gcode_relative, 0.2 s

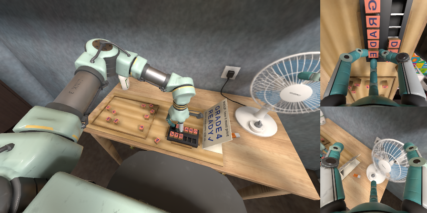R 448 -315 388, 84 36 -41, 33 -93 -15, 142, tips 0 -82 147, 71 41 147, -71 41 147. L 440 34 51, 1 0 -100, -88 -48 -1, 21, tips 0 20 147, 18 -11 147, -13 -8 144. Base. Head 16 47. Camera 102 20 547, 66 19 -73, 28 -96 0

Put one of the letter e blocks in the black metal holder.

T2 G91 G1 X-0.1 Y-0.1 Z-0.3 A0.0 B0.0 C0.0 S6.3
